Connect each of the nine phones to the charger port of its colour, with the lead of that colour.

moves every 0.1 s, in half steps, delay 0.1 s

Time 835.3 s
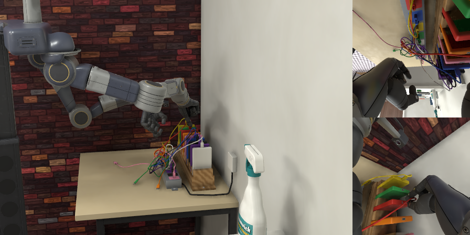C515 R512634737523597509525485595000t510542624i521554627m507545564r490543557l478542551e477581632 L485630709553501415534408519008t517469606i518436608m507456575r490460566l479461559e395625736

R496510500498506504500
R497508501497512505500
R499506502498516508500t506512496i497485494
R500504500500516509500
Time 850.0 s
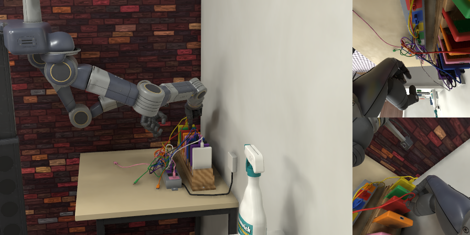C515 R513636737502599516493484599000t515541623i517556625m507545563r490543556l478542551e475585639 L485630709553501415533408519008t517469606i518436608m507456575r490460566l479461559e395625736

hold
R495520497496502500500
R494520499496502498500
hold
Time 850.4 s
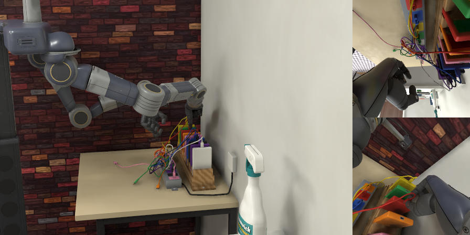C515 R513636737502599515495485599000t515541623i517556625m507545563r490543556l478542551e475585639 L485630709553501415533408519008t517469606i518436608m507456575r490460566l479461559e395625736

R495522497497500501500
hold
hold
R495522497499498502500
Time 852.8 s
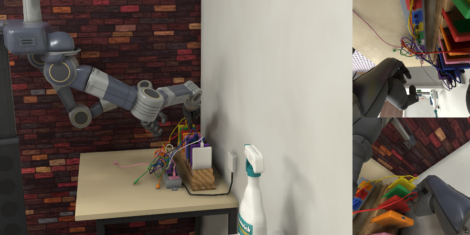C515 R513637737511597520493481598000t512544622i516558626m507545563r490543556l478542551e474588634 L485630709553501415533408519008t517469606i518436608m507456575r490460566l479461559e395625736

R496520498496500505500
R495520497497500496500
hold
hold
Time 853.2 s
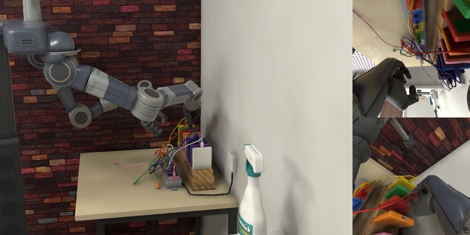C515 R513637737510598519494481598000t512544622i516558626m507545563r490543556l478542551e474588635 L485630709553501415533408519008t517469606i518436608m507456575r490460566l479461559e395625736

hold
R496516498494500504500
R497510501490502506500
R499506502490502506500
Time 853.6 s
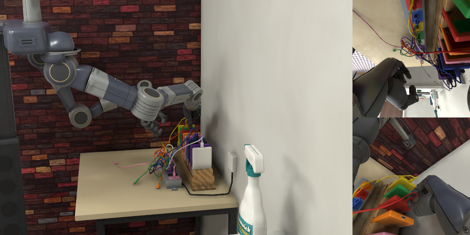C515 R513637737508598518495483598000t512544622i516558626m507545563r490543556l478542551e474588635 L485630709553501415533408519008t517469606i518436608m507456575r490460566l479461559e395625736

R500504500492500507500
R498502499496500505500
hold
hold
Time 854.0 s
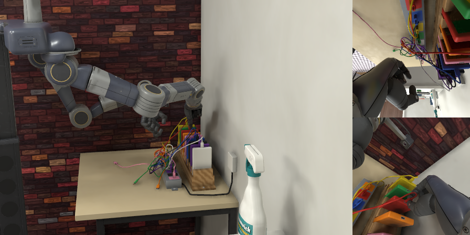C515 R513637737504599514496486599000t513544622i516558626m507545563r490543556l478542551e475586638 L485630709553501415534408519008t517469606i518436608m507456575r490460566l479461559e395625736

R496502498t505523489
Rt505516493i504478490m500500502r500499502l500499501
Rt503501500i501492497m500499503r500499504l501499503
R498502499498500499500t503490502i500503500m499499509r500496507l501498507
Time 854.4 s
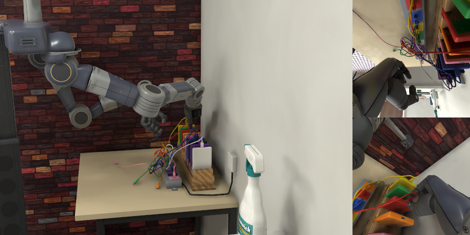C515 R513637737505599514496487599000t513543622i516557626m507545564r490543557l478541551e475586638 L485630709553501415534408519008t517469606i518436608m507456575r490460566l479461559e395625736

R497500501495494497500t503489502i500504500m499499506r500498508l500499505
R496496503490488497500t502490501i499505500l500499502
R496492505488486497500t500495501m500500502l500500502
R494494504489484495500t500499500i500501500m500500502
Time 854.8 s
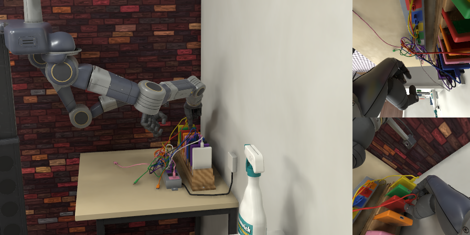C515 R513636737505599509490492599006t515531624i516561625m506544571r490540565l478540557e475584641 L485630709553501415534408519008t517469606i518436608m507456575r490460566l479461559e395625736

R494494504489484495500t500501500m500500502
R496494503488486497500m500500502l500500501
R496494503e500482522
R496496500498498499500
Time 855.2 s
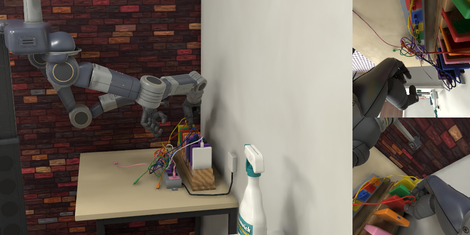C515 R513635738508600502480500598006t515532624i516562625m506544573r490540566l478540559e476580647 L485630709553501415534408519008t517469606i518436608m507456575r490460566l479461559e395625736

Rl501499501
hold
Rt500504500i500496500
R500500500t500505500
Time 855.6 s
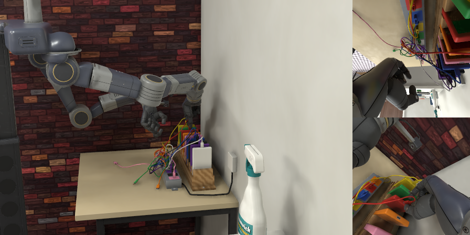C515 R513635738508600501479500598006t515532624i516562625m506544574r490540566l479539560e476579647 L485630709553501415534408519008t517469606i518436608m507456575r490460566l479461559e395625736

Rt500505500i500495500
Rt500505500i501495500
Rt500503500i501495500
Rt500499500i501495500
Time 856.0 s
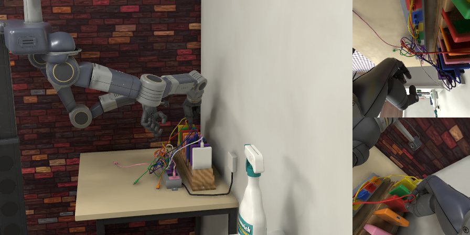C515 R513635738508600501479500598000t515537625i516556626m506544574r490540566l479539560e476579648 L485630709553501415534408519008t517469606i518436608m507456575r490460566l479461559e395625736

Rt500504499i500496499
Rt501509497i501493497m500500498r500500498l500501498
Rt501514495i501490495m500500497r500500497l501500497
Rm500500497
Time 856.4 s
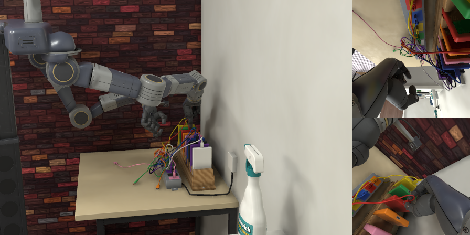C515 R513635738508600501479500598000t515537625i516555626m506544573r490540565l479539559e476579648 L485630709553501415534408519008t517469606i518436608m507456575r490460566l479461559e395625736

Ri502488496m500500497r500500497l501500497
Rm500500497r500500497
Rm500500497l500500498
Rt501514495i502485494m500500497r500500497l500500498
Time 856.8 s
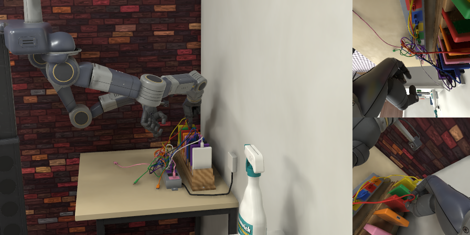C515 R513636738508600501479500598000t515538624i516555626m506544569r490540561l480539555e476579648 L485630709553501415534408519008t517469606i518436608m507456575r490460566l479461559e395625736

R499500497t502522491i504478489m500500497l500500498
R499502497503500499500t503525490i505476488m500500497r500501497l500501498
R497502496504502502500t503526489i505476488m500500497
R497504496505504503500m500500497l500501499
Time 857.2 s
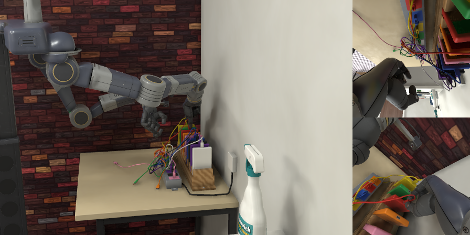C515 R513636738508600503479499598000t515539624i516554625m506544566r491540558l479540553e476579647 L485630709553501415534408519008t517469606i518436608m507456575r490460566l479461559e395625736

R497506496505504504500t503525489m500501498r499501499l500501499
R497510496505506504500
R497512496503506504500
R497512496501506503500r500501499l500501499
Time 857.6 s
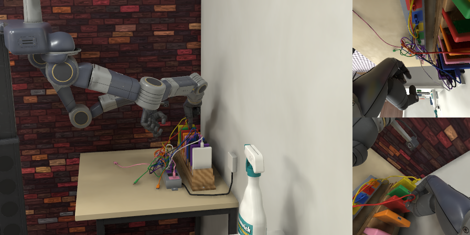C515 R513636738505600506483495598000t515539624i516554625m506545563r490541557l479541552e476581645 L485630709553501415534408519008t517469606i518436608m507456575r490460566l479461559e395625736

hold
R497512496499502502500
hold
hold
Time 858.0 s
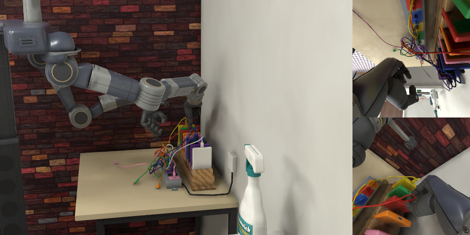C515 R513636738504600507486493599000t514539624i516554625m506545563r490542556l478542551e476582644 L485630709553501415533408519008t517469606i518436608m507456575r490460566l479461559e395625736

R496514498497502501500
R496518498497504501500
R495518496499504497500
R494520495500504496500
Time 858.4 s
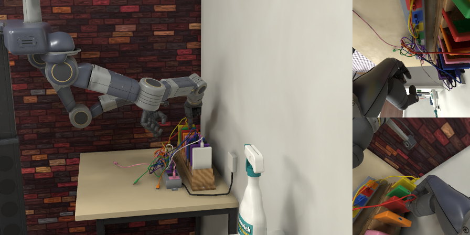C515 R513636738504600507488494599000t514539624i516554625m506545563r490542556l478542551e476582644 L485630709553501415533408519008t517469606i518436608m507456575r490460566l479461559e395625736

R495522496499504502500
R497522496498502508500
R497524496498502504500
R493526497497500496500t506524490m500500499r500501499
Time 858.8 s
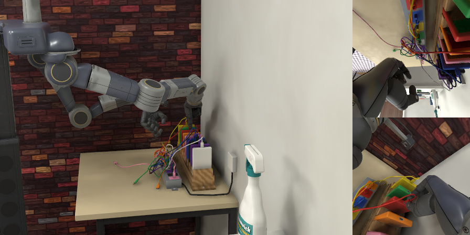C515 R513636738503600508491492599000t514540624i516554625m506545563r490542556l478542551e475582643 L485630709553501415533408519008t517469606i518436608m507456575r490460566l479461559e395625736

Rt504524490
hold
R495520496
hold
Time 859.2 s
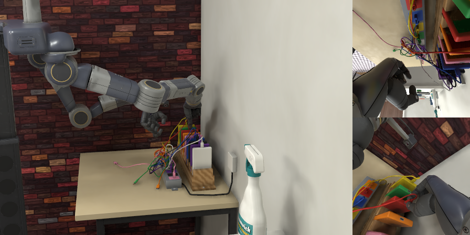C515 R513637738505600508491492599000t513540624i516554625m506545562r490543556l478542551e475583642 L485630709553501415533408519008t517469606i518436608m507456575r490460566l479461559e395625736

hold
R497516496
R497510496
R497506496
R497504496
R497502496
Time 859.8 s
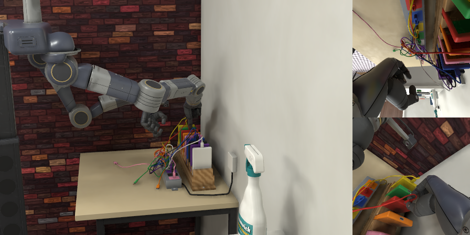C515 R513637738505600507491493599000t513540624i516554625m506545562r490543556l478542551e476583642 L485630709553501415533408519008t517469606i518436608m507456575r490460566l479461559e395625736

hold
hold
Rt504519493i504481492
R496502498t501507498i501494498
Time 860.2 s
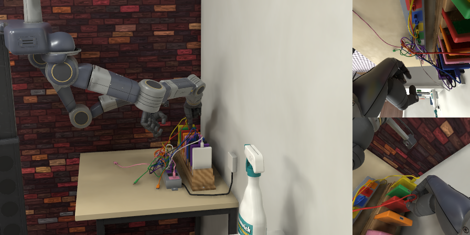C515 R513636737505600507491493599000t513539624i516554625m506545562r490543556l478542551e476583642 L485630709553501415534408519008t517469606i518436608m507456575r490460566l479461559e395625736

Rt500499500i500501500
R496500498t500498500i500502500
R497494501500504500500t500497500i500503500
R496486503500510500500t500496500i499503500
R496484503500518500500t501495500i499504500m500499505r500498504l500498504e506486492
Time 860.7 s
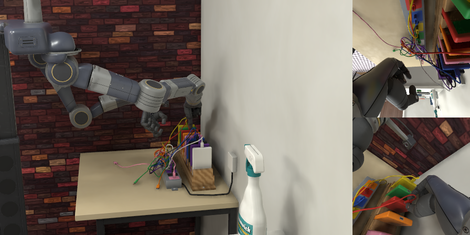C515 R513636738505600507493493600000t513536624i516557626m506545562r490543556l478542551e476582642 L485630709553501415534408519008t517469606i518436608m507456575r490460566l479461559e395625736

R497486501499526502500t502497500m500499504r500499503l500499503e508480488
R498488499499530502500m500499508r500498507l501498506
R498488499499530502500m500500505r500499504l500500503
R498492499499530502500l500500503
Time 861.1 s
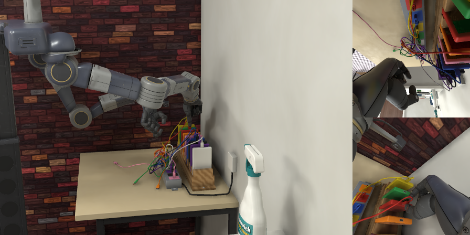C515 R513633738505600505513494599004t514533624i515561626m506544569r490541561l478540556e477579639 L485630709553501415534408519008t517469606i518436608m507456575r490460566l479461559e395625736

R498494499501532503500m500500502r500500502l500500502
R496498500501532503500m500500502r500500502
R497498501501530503500m500500502r500500502
R498496499499530502500m500500502r500500502l501500501e504480506
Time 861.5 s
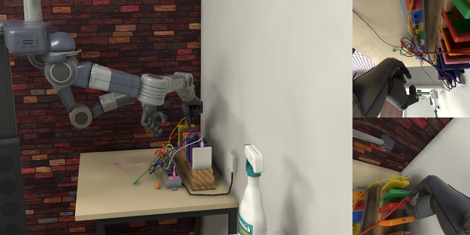C515 R513632738504600504535494593004t514533624i515561626m506544572r490540564l478540558e478576637 L485630709553501415534408519008t517469606i518436608m507456575r490460566l479461559e395625736

R498496499499530502500r500500502
R497496501502518501500m500500502
R496498500502506501500m500500501l500499501
hold
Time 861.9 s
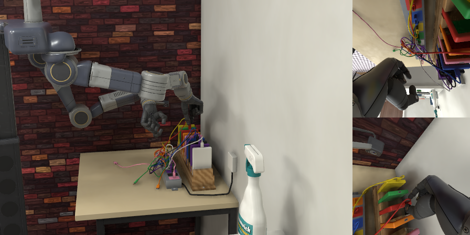C515 R513632738504600504550494586004t514533624i515561626m507544574r490540566l479540559e479573637 L485630709553501415534408519008t517469606i518436608m507456575r490460566l479461559e395625736

hold
R498500499
hold
R498498499498508499500
R496498498498520499500
R496500500498528499500
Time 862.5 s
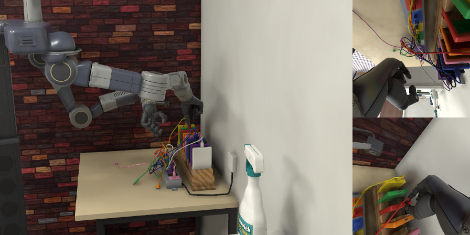C515 R513632738504600504552495585004t514533624i515561626m507544574r490540566l479539560e479573637 L485630709553501415534408519008t517469606i518436608m507456575r490460566l479461559e395625736

R497500501498530499500e501486521
R497498501498530499500
R498498499498532499500
R497500501500532500500
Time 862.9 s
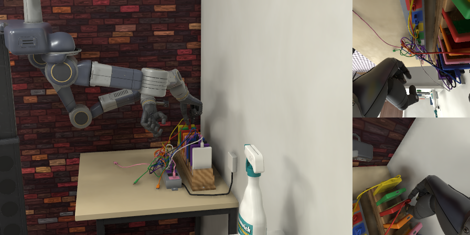C515 R513632738505600502569496572004t514533624i515561626m507544574r490540566l479539560e479570641 L485630709553501415534408519008t517469606i518436608m507456575r490460566l479461559e395625736

R498500499500530500500
R496500498497530501500
R498498499497532501500
R497498501498532499500
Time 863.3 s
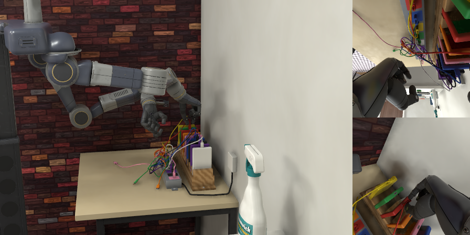C515 R513632738504600500584497554004t514533624i515561626m507544574r490540566l479539560e478570645 L485630709553501415534408519008t517469606i518436608m507456575r490460566l479461559e395625736

R497500501498530499500e493494534
R498500499498522499500
R496498498498512499500
hold
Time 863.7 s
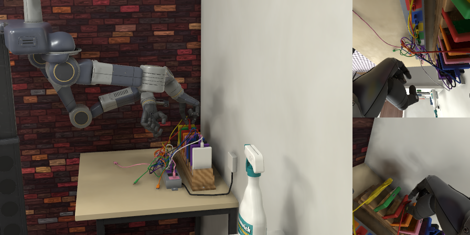C515 R513632738504600498594497535005t514533624i515561626m507544574r490540566l479539560e477569651 L485630709553501415533408519008t517469606i518436608m507456575r490460566l479461559e395625736

hold
hold
R498500499t501504500i501494500
R497502501
Ri501494500
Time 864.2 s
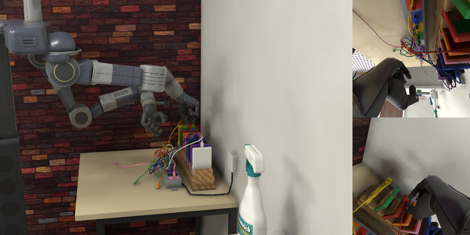C515 R513632738504600497594497533004t514533624i515561626m507544574r490540566l479539560e477569652 L485630709553501415534408519008t517469606i518436608m507456575r490460566l479461559e395625736

Rt500504500i500494499
Ri501494499
Rt500504500i500499499
Rt501504499i501495499
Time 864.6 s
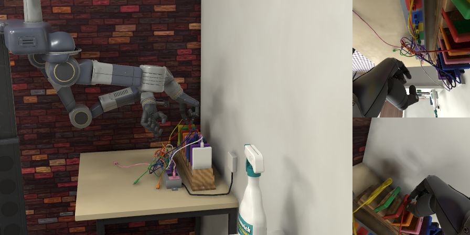C515 R513633738504600497594497533000t515537625i516554626m507544574r490540566l479539560e477570652 L485630709553501415534408519008t517469606i518436608m507456575r490460566l479461559e395625736

Rt501509497i502490497m500500497r500500497l500500498
Ri502488497l501500497
Rt501509497m500500497r500500497
Rt501508498i501491497m500500497r500500497l501501497
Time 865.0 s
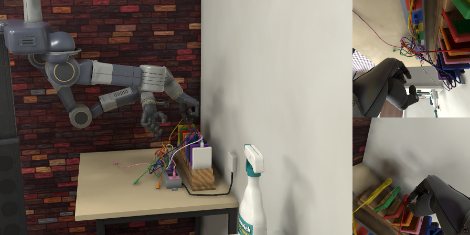C515 R513633738504600497594497533000t515538624i517553626m507544572r490540564l479539558e477570652 L485630709553501415534408519008t517469606i518436608m507456575r490460566l479461559e395625736

Rt501506499i501494498m500500497r500500497
Rm500500497l500500498
Rr499501498l500501499
Rt500506498
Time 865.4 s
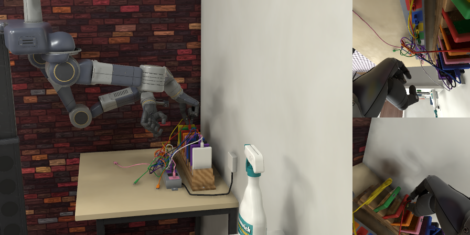C515 R513633738504600497594497533000t515537625i517553626m507544569r490540561l479540555e477570652 L485630709553501415534408519008t517469606i518436608m507456575r490460566l479461559e395625736

hold
hold
R496502498
R496504498i501492497
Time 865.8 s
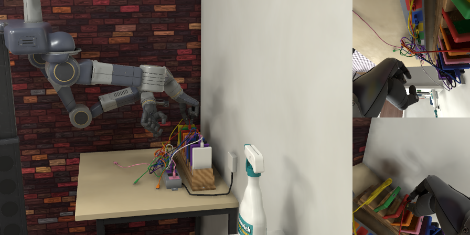C515 R513633738504600497594497533000t515537625i517553626m507544568r490541560l479541554e477570652 L485630709553501415534408519008t517469606i518436608m507456575r490460566l479461559e395625736

R498506499t501507498m500500499
R498508499500502500500t501508498i501490497r500501499l500500499
R496510498t501510497i502490497m500501498r500501498l500500498
R497510496500502500500t501511497i502488496m500500497
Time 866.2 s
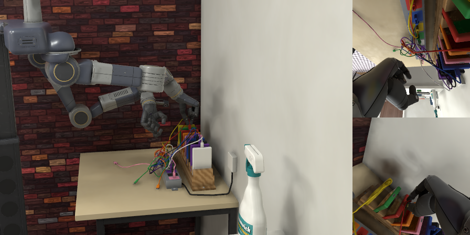C515 R513633738505600497594496533000t515537625i517553626m507544567r490541560l479541554e477570653 L485630709553501415533408519008t517469606i518436608m507456575r490460566l479461559e395625736

Rt501512496i502487495m500500497r500501498l500501498
Rt501513496i501487495m500500498r500501498
Rm500501498
R497510496l500500499
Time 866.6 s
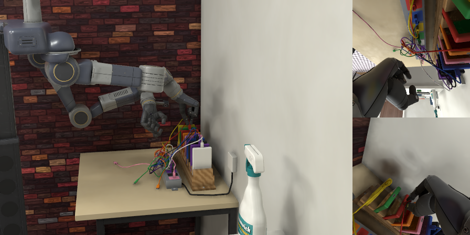C515 R513633738505600498595496532000t515537625i517552626m507544564r490542557l478541552e477570653 L485630709553501415533408519008t517469606i518436608m507456575r490460566l479461559e395625736

hold
R498512495
hold
R501516494499502502500
hold
R499518493499504502500 L500500500
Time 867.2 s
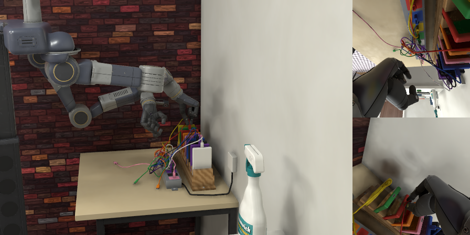C515 R513633738505600498595496531000t515537625i517552626m507545563r490543556l478541551e477570653 L485630709553501415533408519008t517469606i518436608m507456575r490460566l479461559e395625736

R499520493
hold
R498520495
hold
